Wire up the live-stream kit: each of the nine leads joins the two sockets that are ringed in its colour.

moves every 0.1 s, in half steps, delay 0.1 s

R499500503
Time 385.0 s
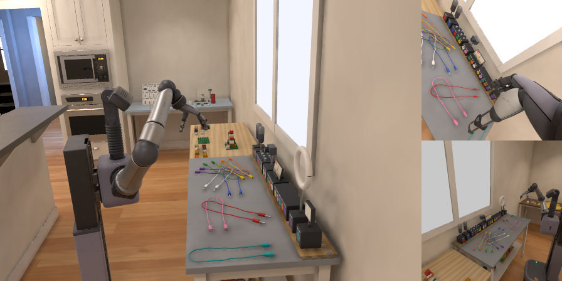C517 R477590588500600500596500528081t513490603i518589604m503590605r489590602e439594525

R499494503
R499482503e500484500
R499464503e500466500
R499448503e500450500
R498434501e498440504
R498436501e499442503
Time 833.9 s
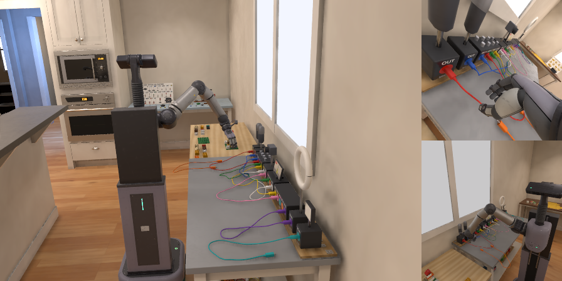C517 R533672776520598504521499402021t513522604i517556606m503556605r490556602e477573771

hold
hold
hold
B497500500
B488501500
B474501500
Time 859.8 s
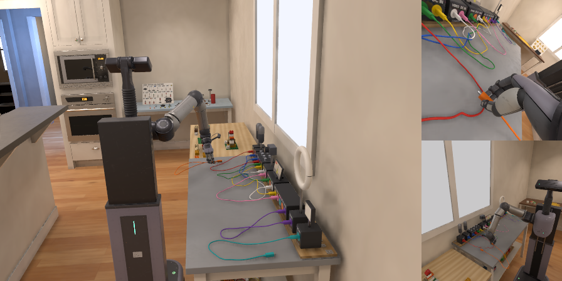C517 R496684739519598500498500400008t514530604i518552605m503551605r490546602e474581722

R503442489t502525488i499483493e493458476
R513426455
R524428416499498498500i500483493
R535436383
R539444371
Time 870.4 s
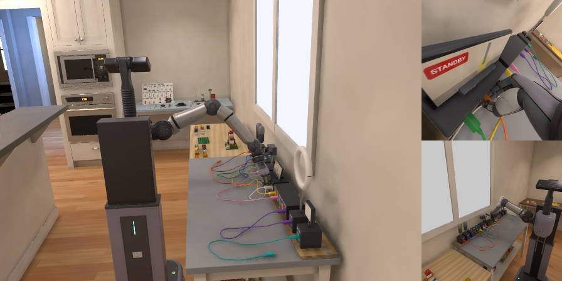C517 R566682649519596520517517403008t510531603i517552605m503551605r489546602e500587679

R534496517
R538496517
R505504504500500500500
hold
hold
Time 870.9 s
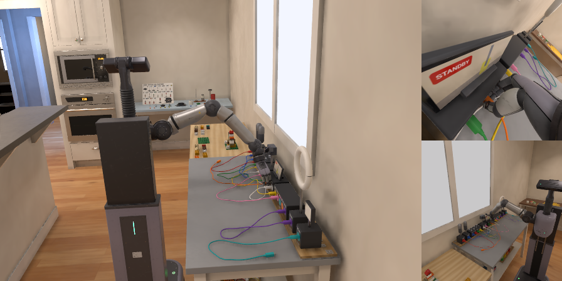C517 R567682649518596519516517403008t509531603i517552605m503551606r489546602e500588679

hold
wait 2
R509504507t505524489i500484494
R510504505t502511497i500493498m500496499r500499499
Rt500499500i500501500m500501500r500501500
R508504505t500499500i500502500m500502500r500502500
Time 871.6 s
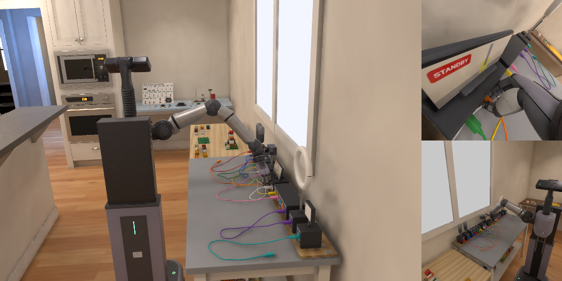C517 R567682649518597519515516403009t509529604i517552605m504551606r489546602e500587679

R506502506t501498500i500503500m500503500r500503500
R500498504t501497500i500505500m500504500r500504500
R487484501t502495500i501506500r500509500
R465468500500498500500r500509500
R435452520498494501500t502497500i502504500r501506500
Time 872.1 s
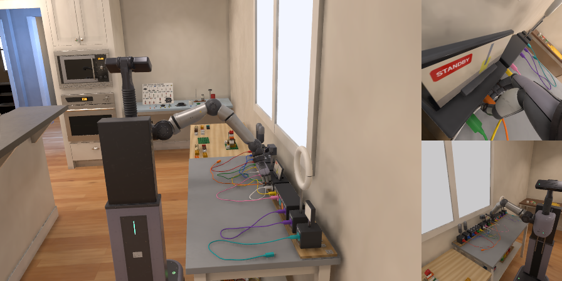C517 R565681649518596519516517403020t511524604i517558605m504556606r489556602e498584680

R411446549497488499500i501500500r501501500
R406458589496480500500i500498500
R417476618496476500500
R427490635496472500500e442466593
R431496642495472499500i500499500e440476590
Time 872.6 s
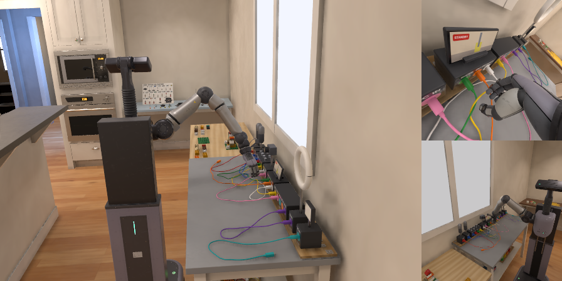C517 R549673666516597519529514405021t512523604i518557605m504556606r490557602e487571695

R429496643495472499500
R429496643495472499500
R428496641495472499500
R430498640495470499500e430492566
R430502640495470499500e431498560
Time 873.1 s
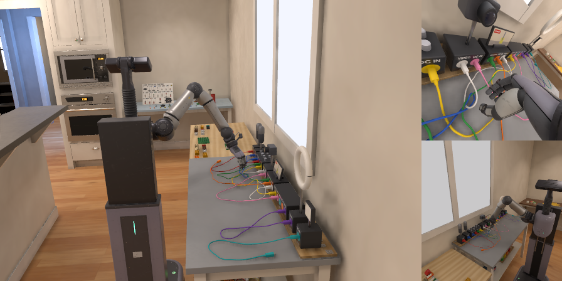C517 R534673696514597518548509413021t512523604i518556605m504556606r490557602e471568713

R432508639495472499500e434504556
R433512641495472499500e434514556
R433516641496472498500e434518554
R433516641496472498500e438522549
R431518637496472498500e442524544
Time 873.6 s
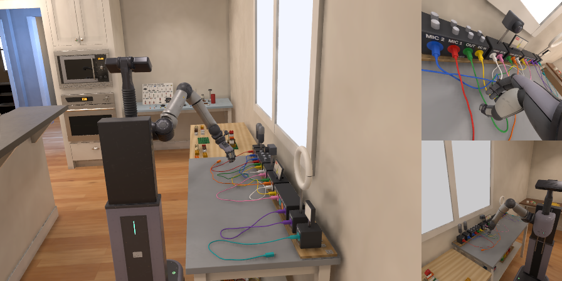C517 R520675726512598516565505424021t512523604i518556605m504556606r490557602e457571725

R432518639496472498500e448528541
R433518636496472498500e455528534
R437516624498474497500e473526525
R446514605499478498500
R460508580499484498500
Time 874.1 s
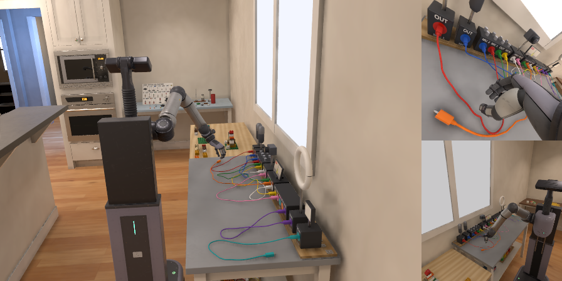C517 R507679753511598516578501437021t512523604i518556605m504556606r490557602e449576731

R471506557499488498500
R480502537
R487502522
R493500511500498500500
hold
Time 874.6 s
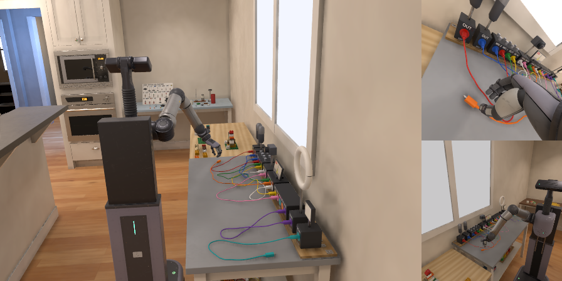C517 R503681761511598515581500442021t512523604i518556605m504556606r490557602e448579733

hold
R497498499
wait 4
R500496496
hold
hold
R498498497
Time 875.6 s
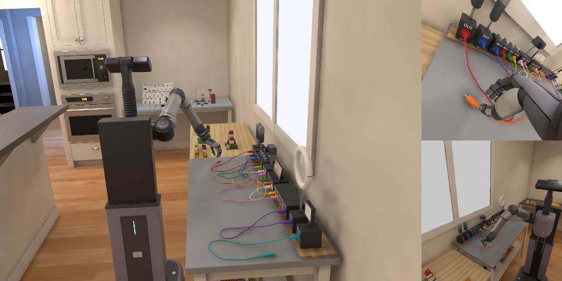C517 R503680761511598515581500442021t512523604i518556605m504556606r490557602e448578733

hold
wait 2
R506520510502498499500
R513542518502496499500
R516556519
R511556514
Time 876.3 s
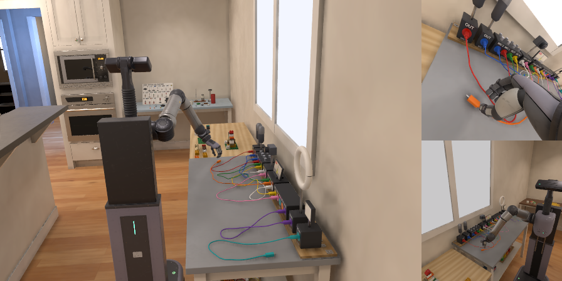C517 R504685763511598516582500443021t512523604i518556605m504556606r490557602e449584735

R506544506
R501530502
R500516500
hold
hold
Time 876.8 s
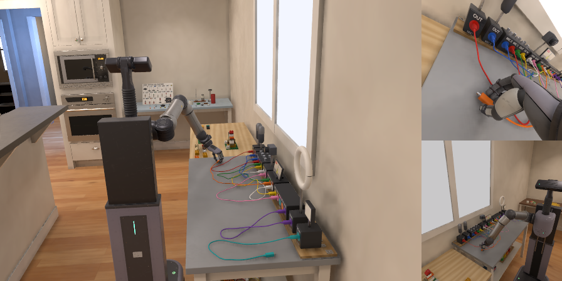C517 R506692764511598516582500443021t512523604i518556605m504556606r490557602e451589737

R497500499t500500501
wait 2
Rt500506500i500496500m500495500r500496500
R497502499
R497500499t500506500i500495500m500495500r500496500
Rt500505500i500495500m500495500r500496500
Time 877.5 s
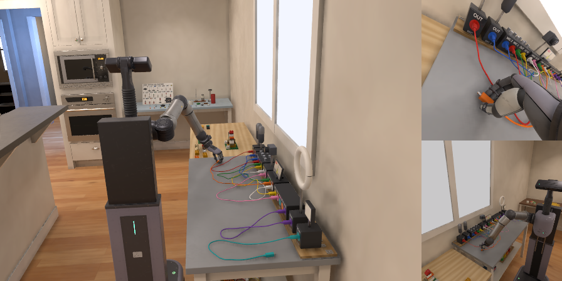C517 R506693764511598516582500443013t512527605i518553605m504552605r490553602e450590737

R497498499t501500500i500495500m500499500r500496500e492502502
R497496499t501507498i500497499m500498499r500495500
R499484498t502518493i499493497m500496498r500496500
R499466498t503528487i499488494m500493496
R500440493t503528487i499485494m500492496
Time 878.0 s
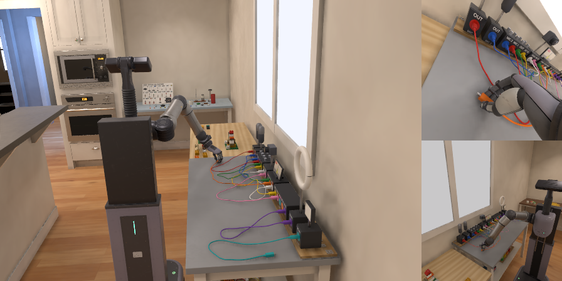C517 R506691765511598516583500443009t513529604i518551605m504551605r490548602e449588737

R503424482500504500500i499483493m500491496r500496498
R510420450500516500500t502525488r500495498
R517426415500528500500t503526487i499484493r500496499e506432459
R525434390500538500500e506434456
R527438379500540500500
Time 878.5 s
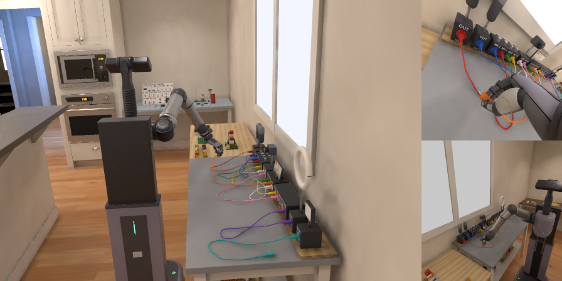C517 R508677756512598515577500436008t514531604i516552605m503551605r489545602e450574730

R527440374500542500500
R527442374497542499500i501483494r501497499
R527442374497542499500e518450445
R525442375498542501500e515454444
R525442375500542500500
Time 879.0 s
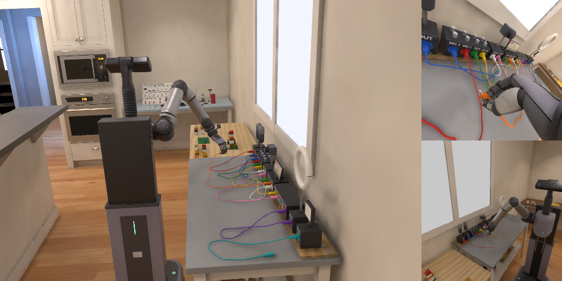C517 R514665730516598511554500416007t515532604i516553606m503550605r490544602e454563718

R525442378500542500500
R523448391500538500500
R518458410498530501500
R512474442498518501500
hold
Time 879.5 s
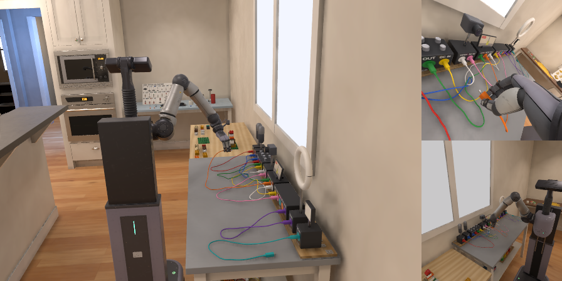C517 R519654707518598506530501405007t515532604i516553606m503550605r490544602e457555707

R500494493499504498500
hold
R498498501
hold
B497500500
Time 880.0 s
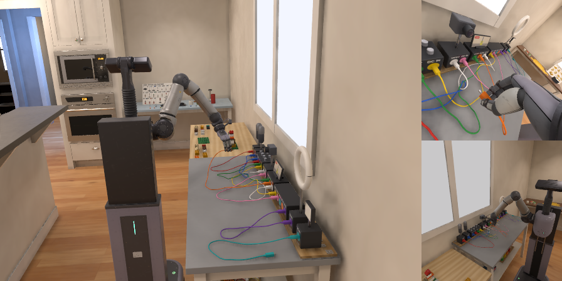C517 R520653705519598505528500404007t515532604i516553606m503550605r490544602e457555707

B490500500
B480500500
B468500500
B458500500
B449500500
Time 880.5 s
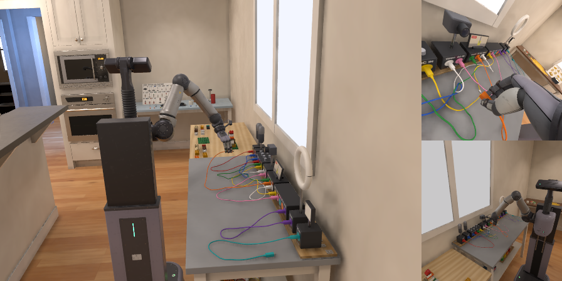C517 R520654695519598505528500404007t515532604i516553606m503550605r490544602e458555694

B443500501
B437499501
B434499500
B432500500
B432500501
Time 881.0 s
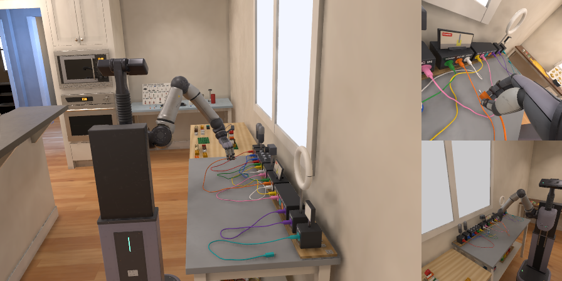C517 R522654663519598505528500404007t515532604i516553606m503550605r490544602e459555661

B434500501
B438499500
B444499500
B451499500
B459500500
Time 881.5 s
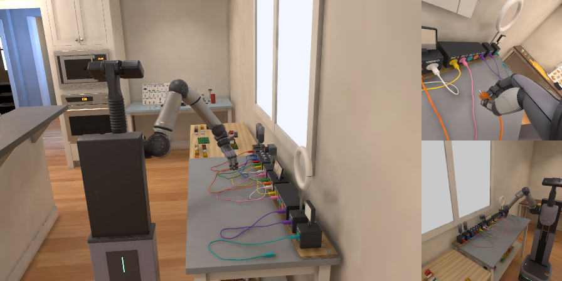C517 R524653629519598506528500404007t515532604i516553606m503550605r490544602e461555629

B469500500
B480500501
B491500500
hold
hold
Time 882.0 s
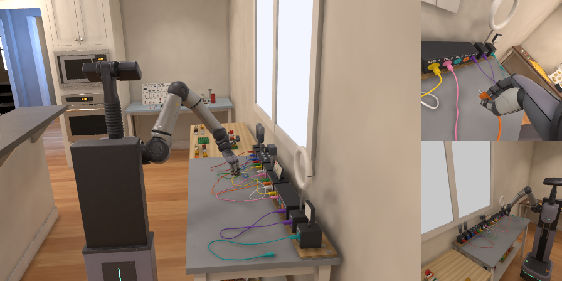C517 R524653617519598506528500404007t515532604i516553606m503550605r490544602e461555619

hold
hold
hold
hold
hold
